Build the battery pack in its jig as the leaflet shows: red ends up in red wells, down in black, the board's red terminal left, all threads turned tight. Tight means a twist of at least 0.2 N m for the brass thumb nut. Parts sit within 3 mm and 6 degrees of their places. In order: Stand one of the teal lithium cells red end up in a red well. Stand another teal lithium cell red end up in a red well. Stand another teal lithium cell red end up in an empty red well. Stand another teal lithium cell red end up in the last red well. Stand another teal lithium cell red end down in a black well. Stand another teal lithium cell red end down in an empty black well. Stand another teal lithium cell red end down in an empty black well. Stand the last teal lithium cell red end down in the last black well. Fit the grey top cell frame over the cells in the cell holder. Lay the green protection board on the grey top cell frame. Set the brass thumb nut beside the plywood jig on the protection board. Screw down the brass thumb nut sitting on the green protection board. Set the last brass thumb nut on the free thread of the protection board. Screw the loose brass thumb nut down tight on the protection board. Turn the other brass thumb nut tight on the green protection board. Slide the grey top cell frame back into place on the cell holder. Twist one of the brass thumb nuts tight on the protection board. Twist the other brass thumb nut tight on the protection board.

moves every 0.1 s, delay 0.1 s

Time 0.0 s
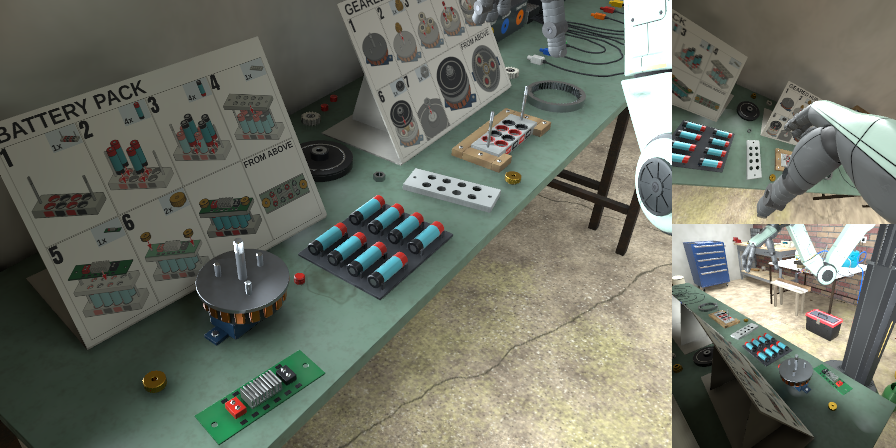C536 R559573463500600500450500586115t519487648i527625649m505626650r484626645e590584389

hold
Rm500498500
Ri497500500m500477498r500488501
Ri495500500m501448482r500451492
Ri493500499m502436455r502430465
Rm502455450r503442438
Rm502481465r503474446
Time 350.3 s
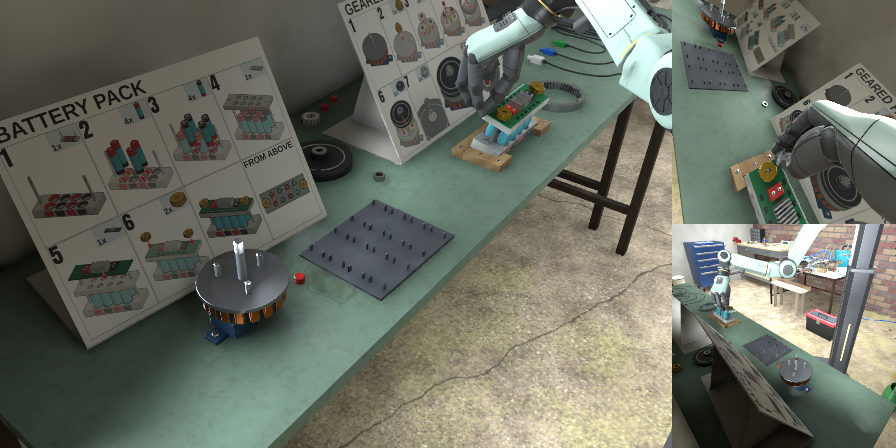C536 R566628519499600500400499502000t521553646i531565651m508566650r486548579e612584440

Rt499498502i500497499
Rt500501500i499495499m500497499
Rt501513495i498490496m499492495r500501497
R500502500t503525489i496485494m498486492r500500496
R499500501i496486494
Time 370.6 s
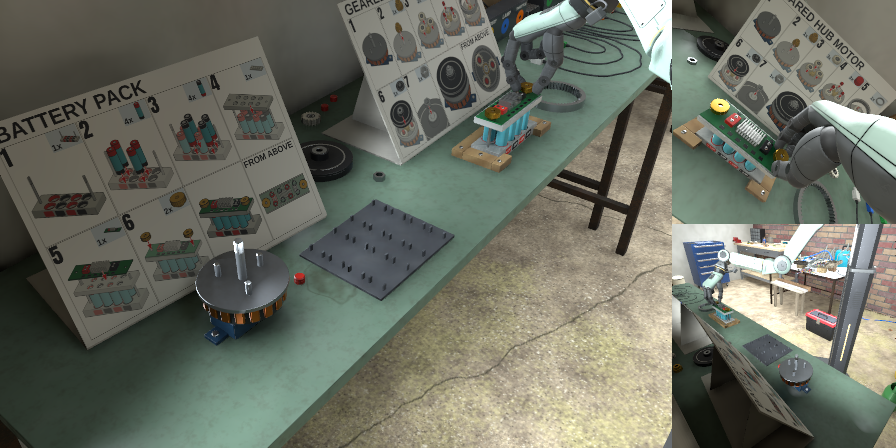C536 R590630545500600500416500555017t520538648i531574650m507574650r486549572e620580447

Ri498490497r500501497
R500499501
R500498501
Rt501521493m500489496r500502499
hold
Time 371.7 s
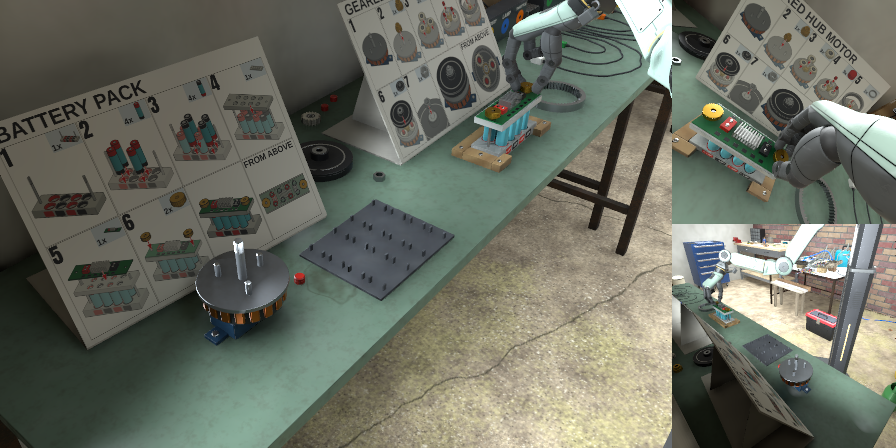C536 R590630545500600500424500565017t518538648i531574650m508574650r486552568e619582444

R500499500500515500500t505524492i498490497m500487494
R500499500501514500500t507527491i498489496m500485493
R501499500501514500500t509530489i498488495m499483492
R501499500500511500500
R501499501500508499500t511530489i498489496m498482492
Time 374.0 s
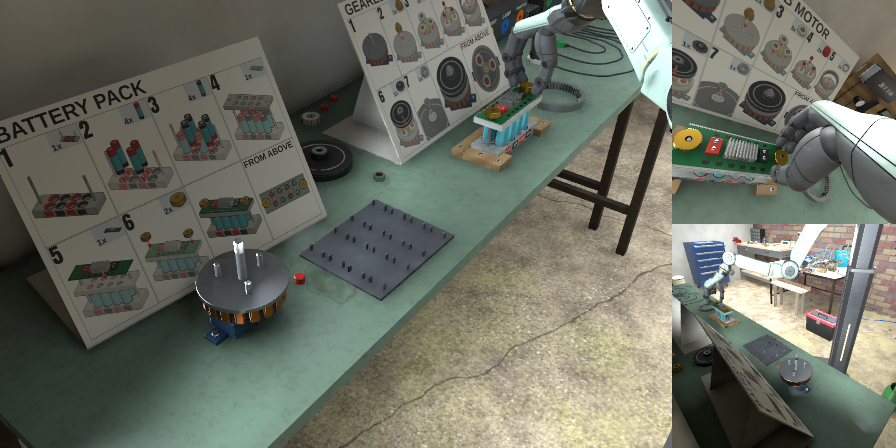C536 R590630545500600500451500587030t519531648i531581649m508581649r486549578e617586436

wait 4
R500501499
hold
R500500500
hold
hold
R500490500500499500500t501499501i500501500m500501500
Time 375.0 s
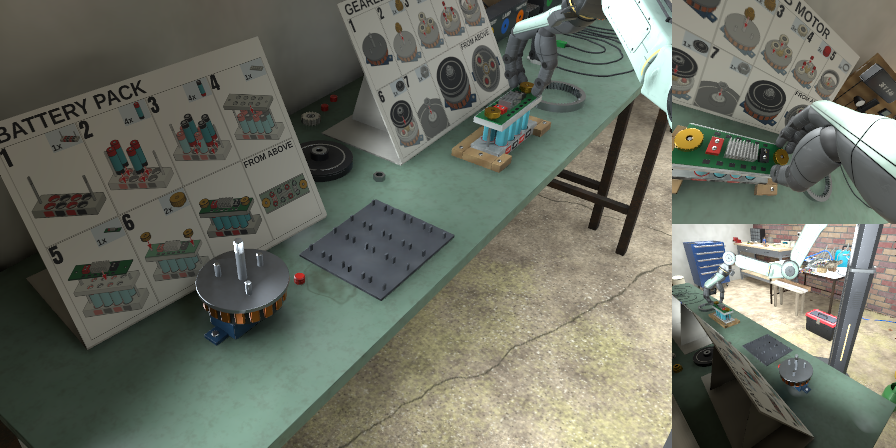C536 R590630545500600500451500587031t519531648i531581650m508581650r486549580e617586436

R499479499500497500500
R497472495500491500500
R493473490499486500500
R487478484499484500500
R482486479500482500500
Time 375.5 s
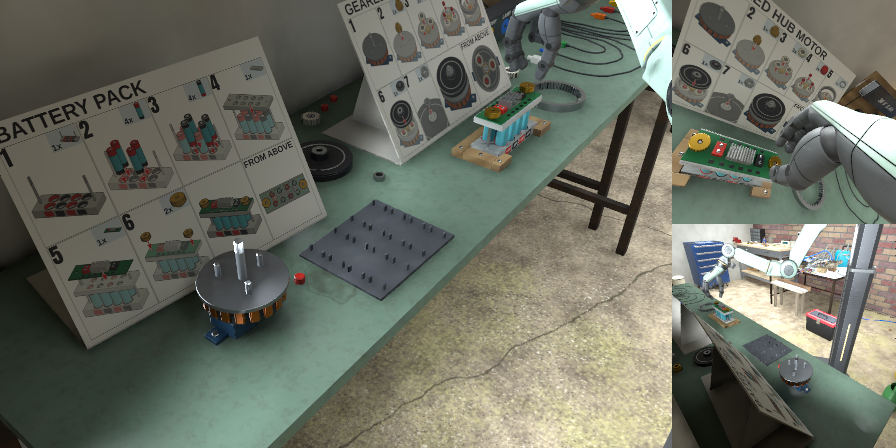C536 R588620543500600500441500581033t520530649i531582650m508582650r486549580e617585438

R479493476500481500500
R479497476499481500500
R479498476499481501500
R479499476499482501500
R480503476499482500500
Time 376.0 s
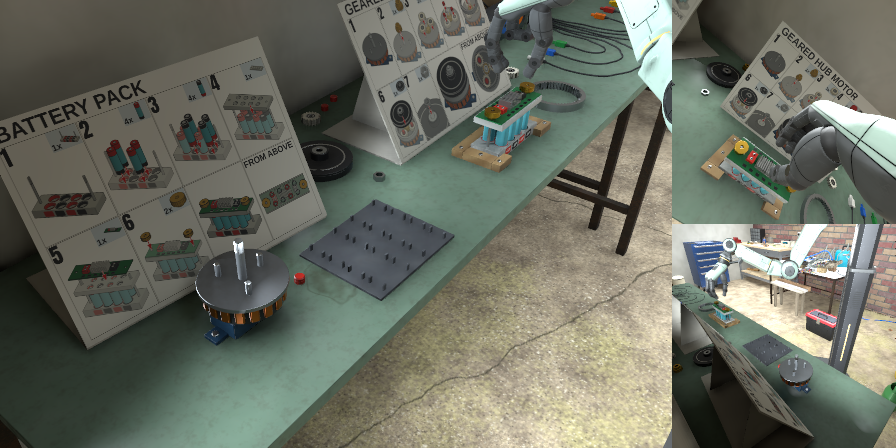C536 R577615530500600501417500555033t520530649i531582650m508582650r486549580e615586436

R482507477499483500500
R486513483499486500500
R491517490499488500500
R496517496500491501500
R499514499500494501500
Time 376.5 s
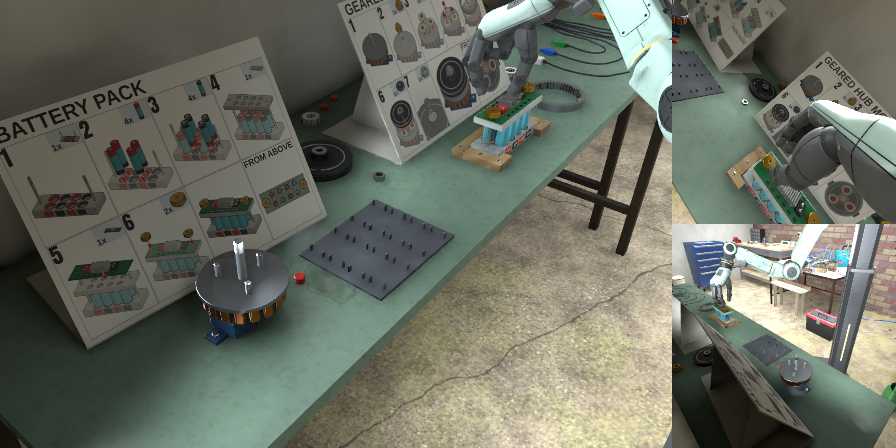C536 R569620520501600500404501528033t520530649i531582650m508582650r486549580e613587435

R500508499500497500500
R500502499500499500500
hold
hold
hold
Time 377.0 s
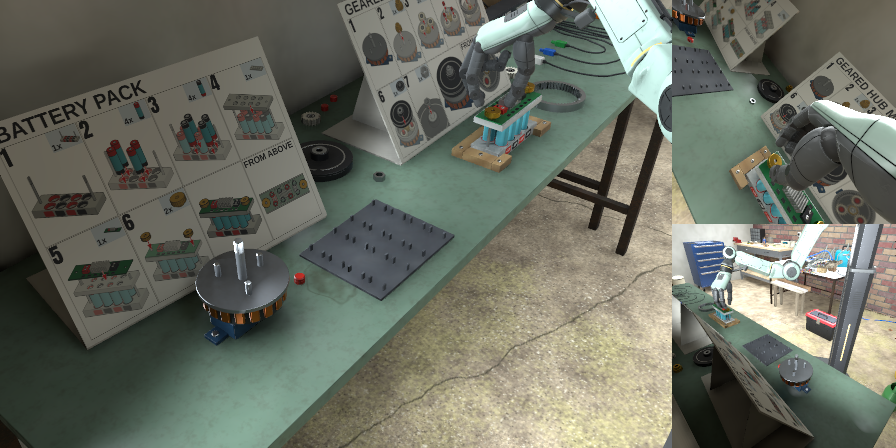C536 R569624519500600500403500523033t520530649i531582650m508582650r486549580e613587435

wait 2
R500507501
R501514501
R501514501
R500511501
R500506500
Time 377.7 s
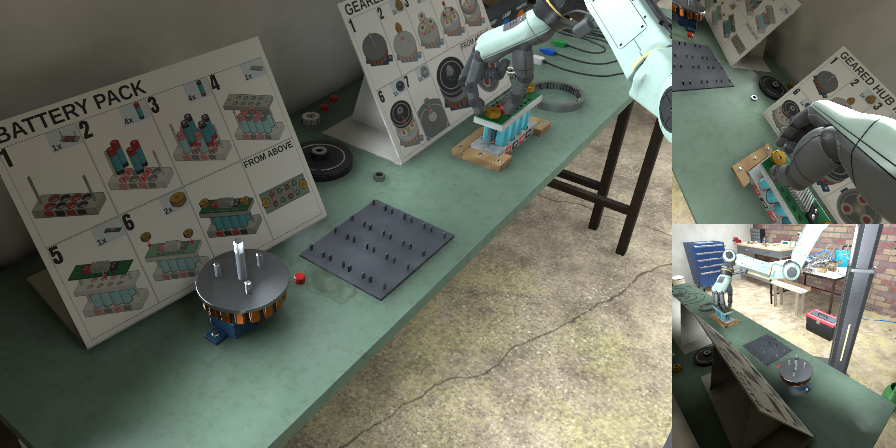C536 R569629519500600500403500523033t520530649i531582650m508582650r486549580e614587434

hold
hold
hold
Rt500504500i500497500m500497500
Rt500507500i500494500m500494500
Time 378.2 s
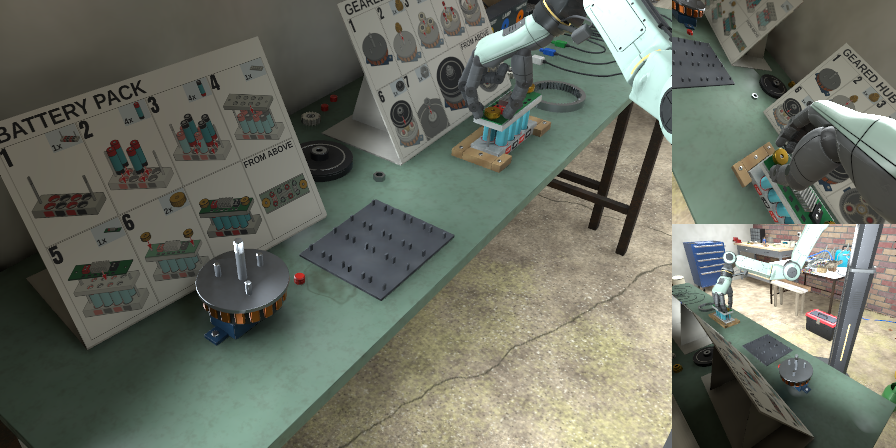C536 R569630519500600500403500523032t520530649i531582650m508582650r486549580e614587434

Ri500494500
Rt500506499i500493499m500494499
Rt500502499i500493499m500494499
Rt500503499i500498499m500499499
Rt501516496i499494498m500494498r500500498
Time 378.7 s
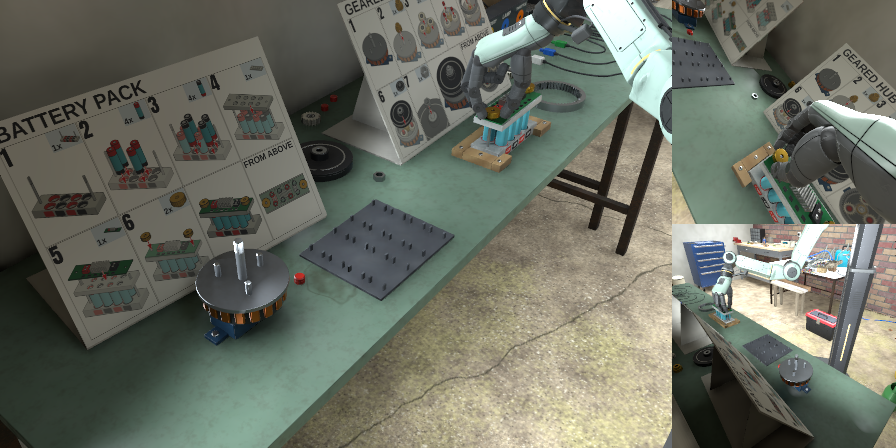C536 R569630519500600500403500523020t520535649i531574650m508575650r486549580e614587434

Rt503528491i498489496m500490495r500500496
Rt504534487i497485495m499486494
Rt504532488r500500497
Ri497484495m499486494r500500497
Rr500500497
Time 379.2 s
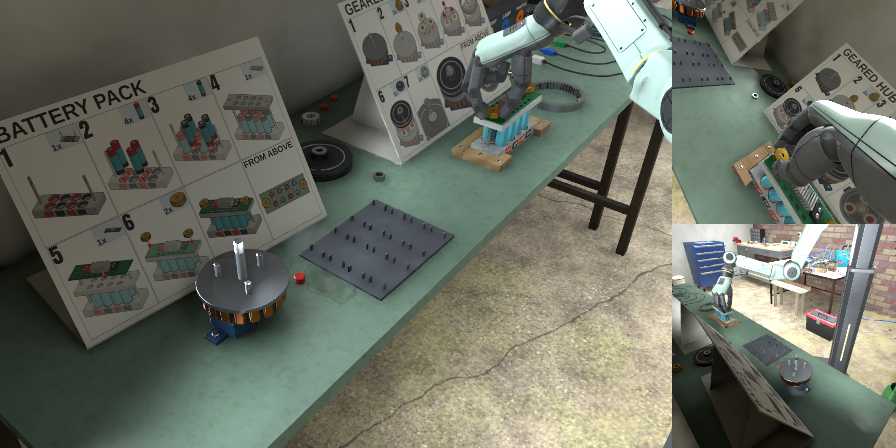C536 R569630519500600500403500523017t519538649i531574650m507574649r486549575e614587434

Rr500501497
R499500500500501500500r500501497
R499500500500506500500
R499500500500510500500r500501497
R499500500500513500500
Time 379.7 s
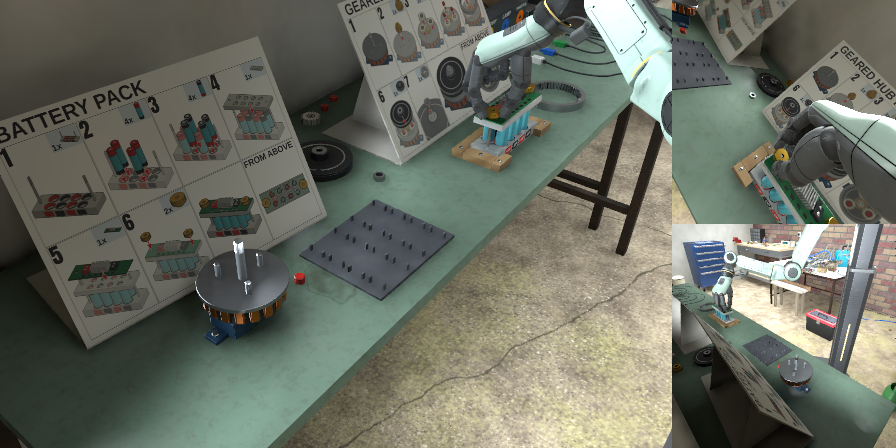C536 R569630519500600500404500528016t519538649i531573650m507574649r486550571e614588433

R499499501500515500500
R500500501501516500500r500501498
R500500501501516500500
R500500501500515500500
R500500501500514500500t509532488
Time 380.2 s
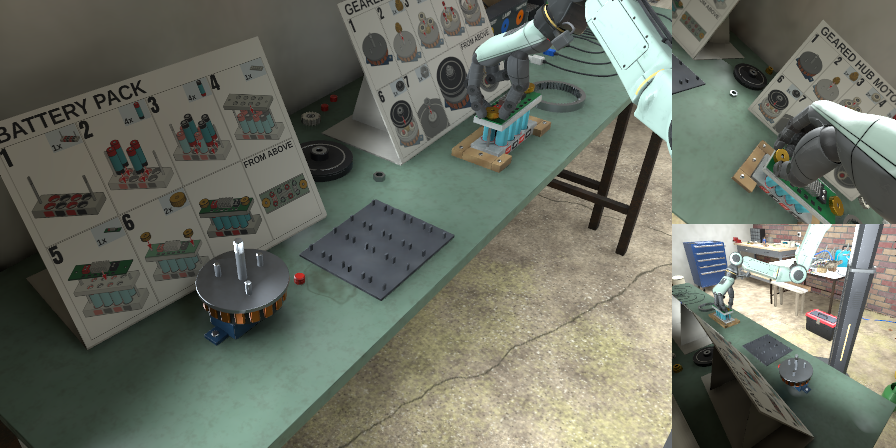C536 R569630519500600500416500554016t516538648i531572650m507574650r486551567e614591425

R500499501501511500500
R500499501501508500500
hold
Rt512532488
hold
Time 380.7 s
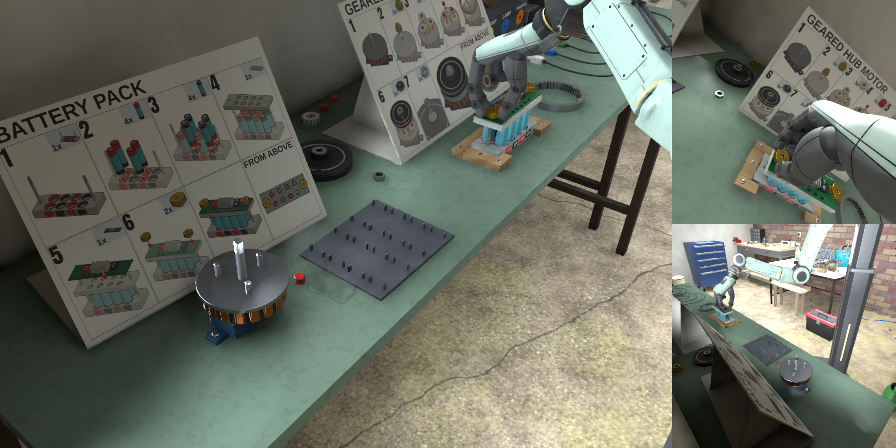C536 R569630519500600501424499565016t514538648i531572650m508574650r486551567e614592421

hold
Rt510523493i498490497m500489496
Rt503507499i499497499m500497499
Rt500499500i500501500m499500500
Rm499501500
Ri500501500
Rt500500499i500501500m500501500
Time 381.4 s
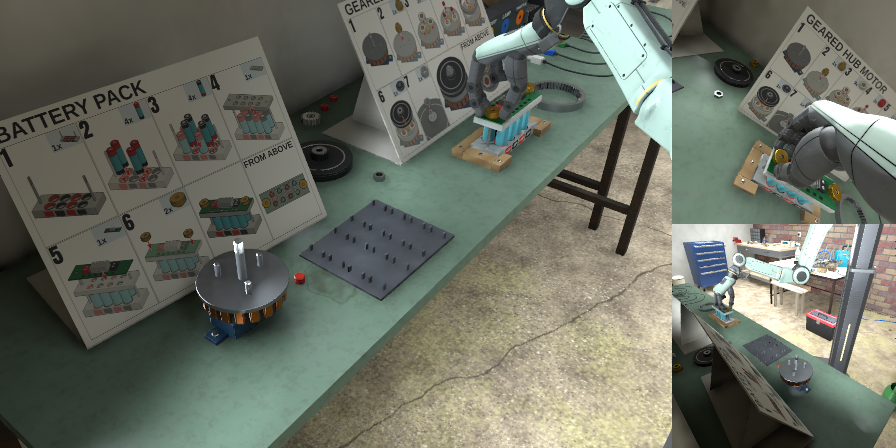C536 R569630519500600501424499565020t514535649i532574650m507576650r486551567e614592421

Rt500498500i500503500m500504500
Rt502494500i499507500m501506500r500498504
Rt504495500i499507500r500497507
Rt504498500i499504500m501501500r500497508
Rr500499507
Rr500500505
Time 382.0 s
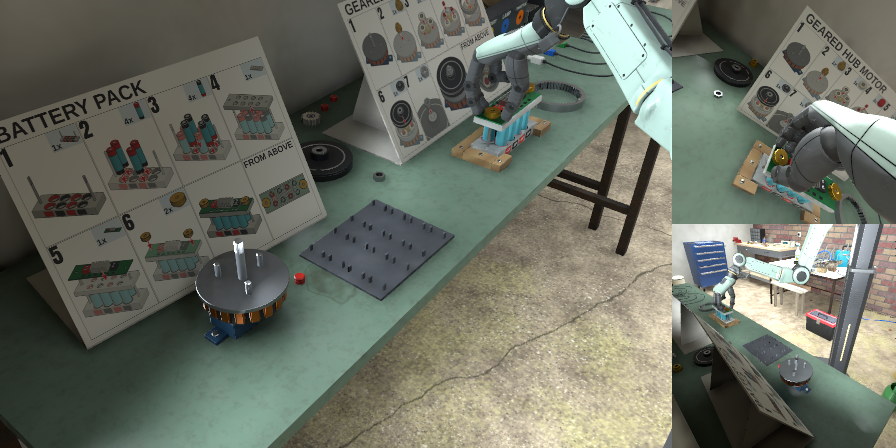C536 R569630519500600501424499566032t518530649i531581650m508581650r486548574e614592421

Rt501501500r500500504
Rr500500502
hold
hold
R500500500500498500500
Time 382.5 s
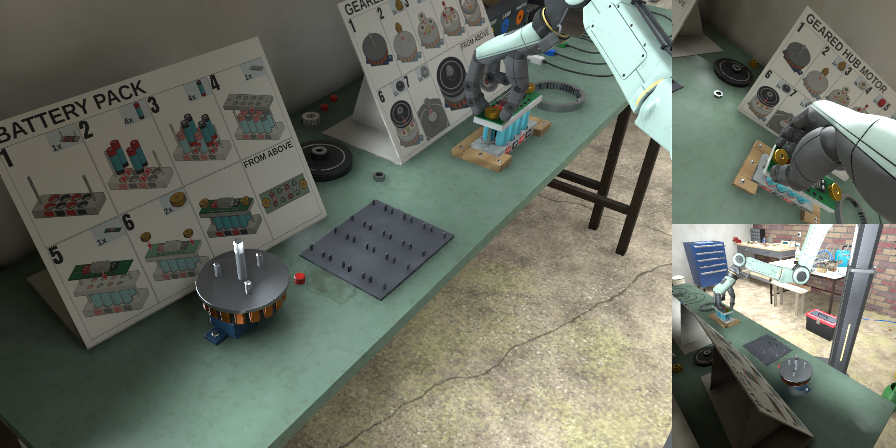C536 R569630519500600501424499566030t519532649i531581650m508580650r486548579e614592421

R500500500500494500500
R500500500500490500500
R501500501500488500500
R500500501500486500500
R500500500499484500500
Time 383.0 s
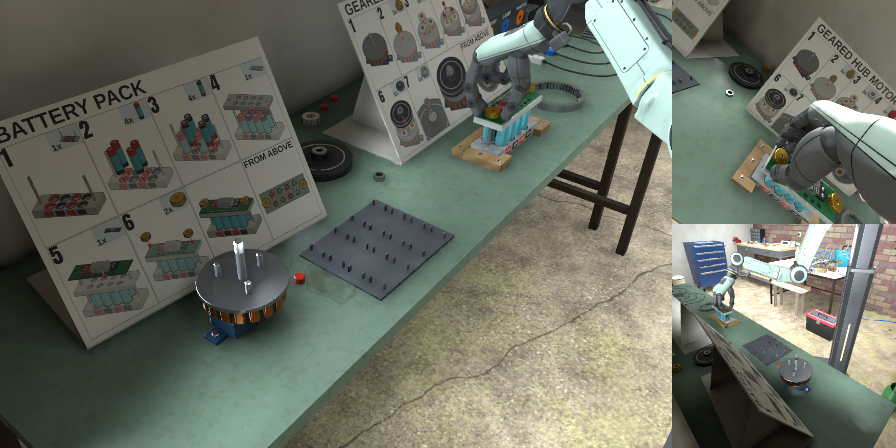C536 R569630519500600501415499552030t519532649i531581650m508580650r486548579e614591424

R500499500499484500500
R500499500500485500500
R500500500500487500500
R500500500500489500500
R500500500500493500500
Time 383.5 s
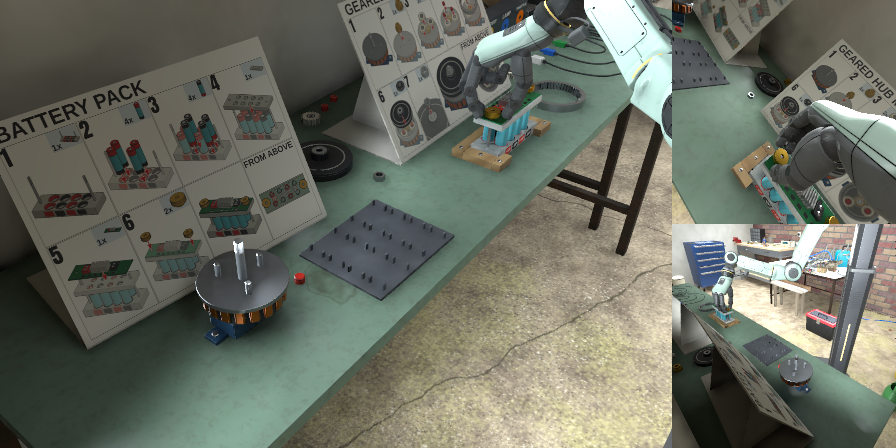C536 R569630519500600500404500526030t519532649i531581650m508580650r486548579e614588432

R501500500
hold
hold
R500500500500505500500
R500500500500510500500
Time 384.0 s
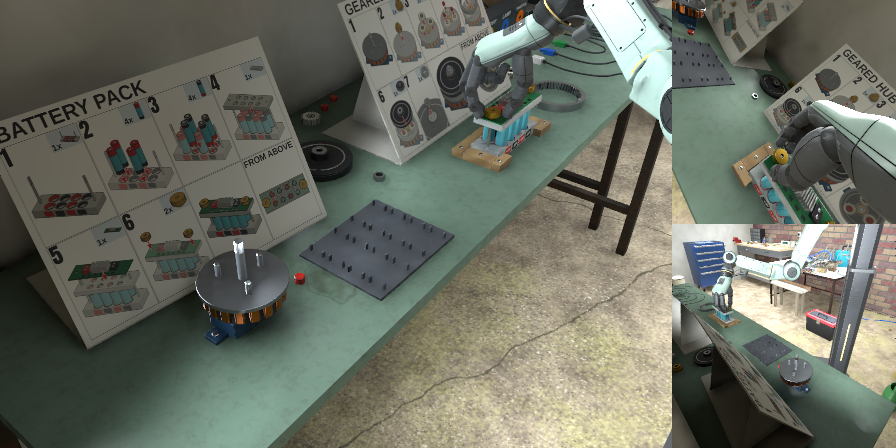C536 R569630520500600500403500523030t519532649i531581650m508580650r486548579e614587434

R500500500500514500500
R499500500500515500500
R499500499500515500500
R500500500500516500500
R500500500500515500500
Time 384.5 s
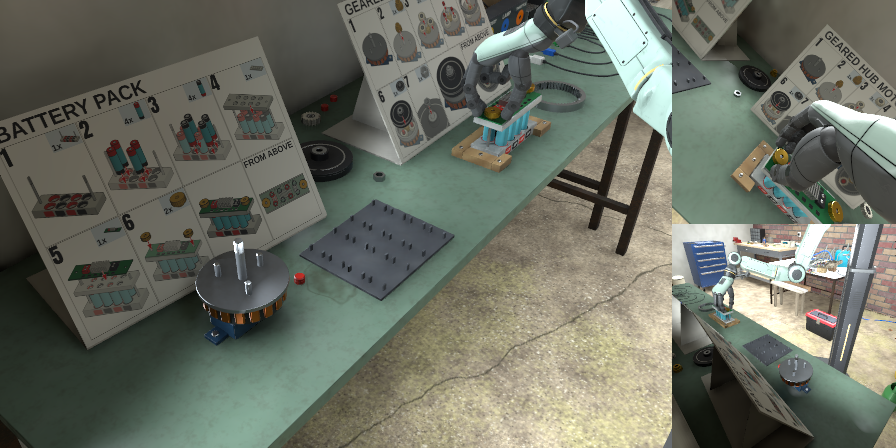C536 R569630519500600500413500549030t519532649i531581650m508580650r486548579e614590427

R500500500501513500500
R500500500501510500500
R500500499500507500500
R500499500500504500500
hold
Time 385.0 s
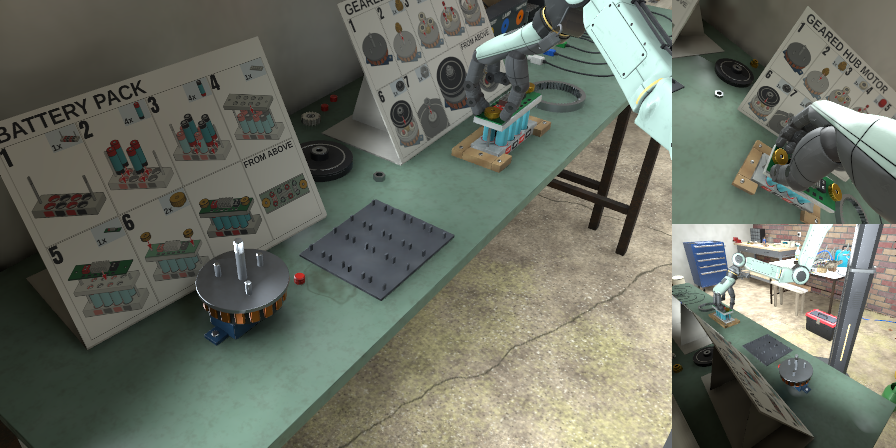C536 R569630519500600500424500565030t519532649i531581650m508580650r486548579e614592422

hold
Rt500498500i500501500m500502500
Rt500495500i500505500m500506500
Rt500493500i500507500m500508500
hold
hold
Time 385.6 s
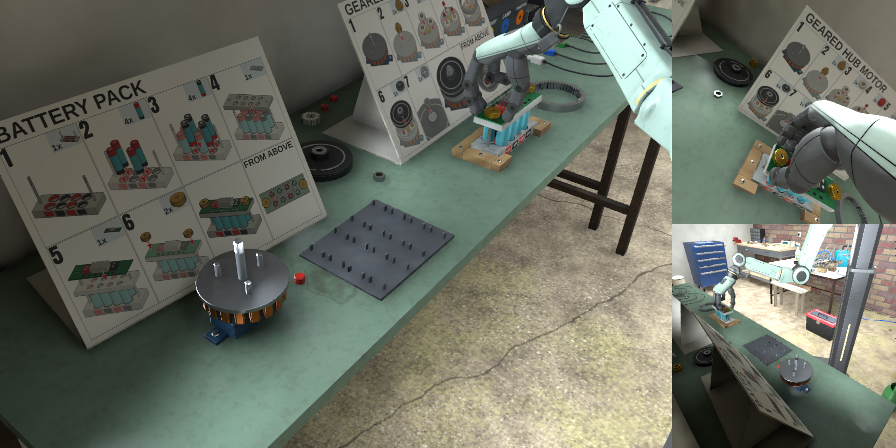C536 R569630519500600500425500566042t519526649i531587650m508587650r486548579e614592421

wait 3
R500499500
R500490500
R500479499501501500500
R502470495505503503500
R504466489509504507500
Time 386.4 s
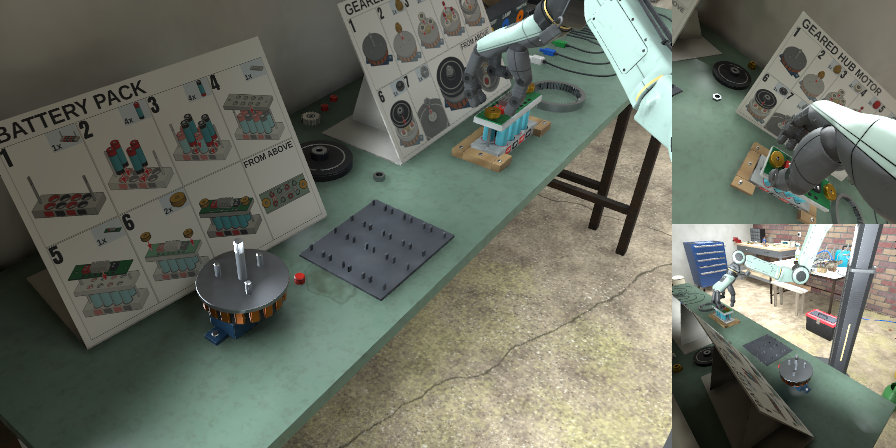C536 R569626519500600501425499566045t519525649i531588650m508589650r486548579e614592422

R507469482512506509500
R509474475513507509500
R510480471513507509500
R510484470512507509500
R509487473511506508500
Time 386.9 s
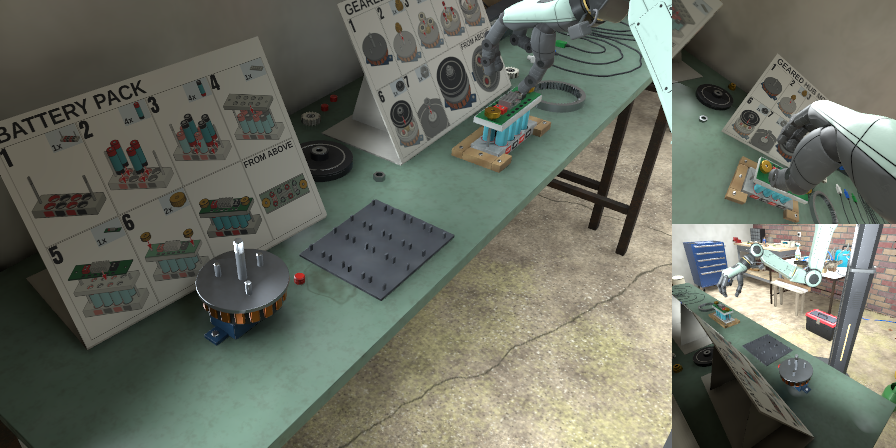C536 R572610510486596524435473571045t519525649i531588650m508589650r486548579e619597400

R508488476509505507500
R506491481507503505500
R505493486505502504500
R503497492
hold
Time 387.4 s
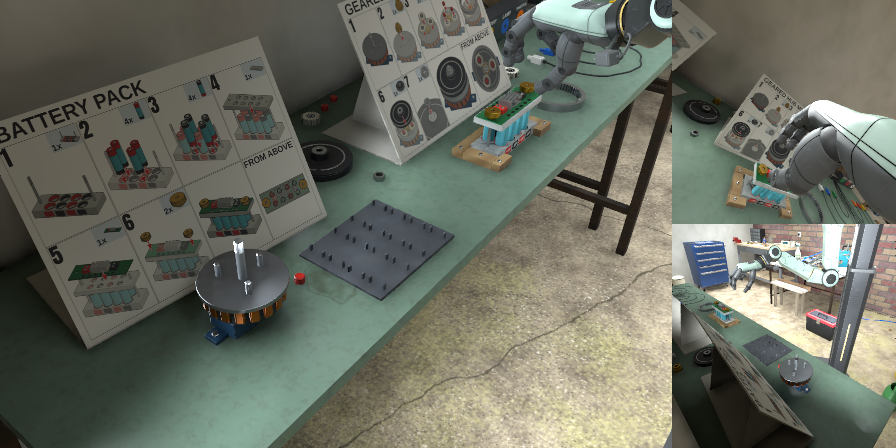C536 R576603498477589540445454570045t519525649i531588650m508589650r486548579e623596378

R500500500500500500500
hold
hold
hold
hold
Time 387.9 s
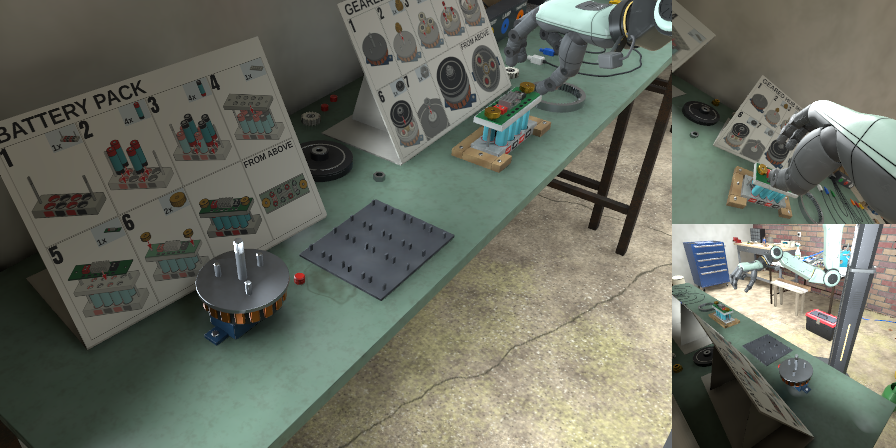C536 R576603498477589540446454570045t519525649i531588650m508589650r486548579e623596377

hold
hold
hold
hold
hold
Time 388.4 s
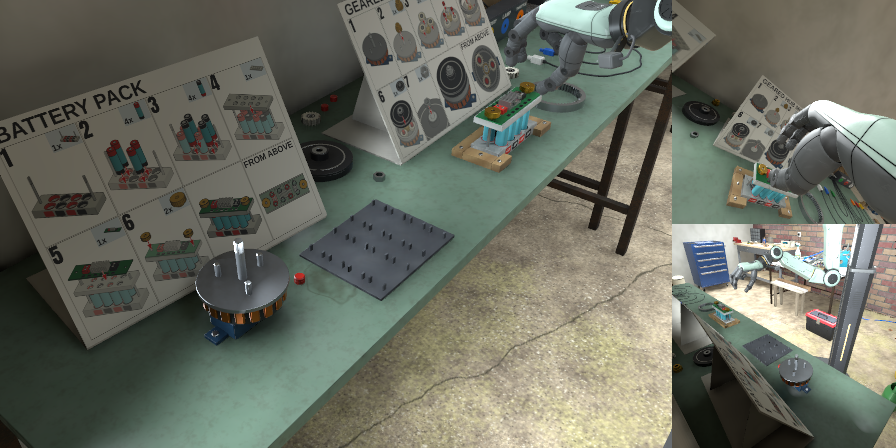C536 R576603498477589540446454570045t519525649i531588650m508589650r486548579e623596377

done
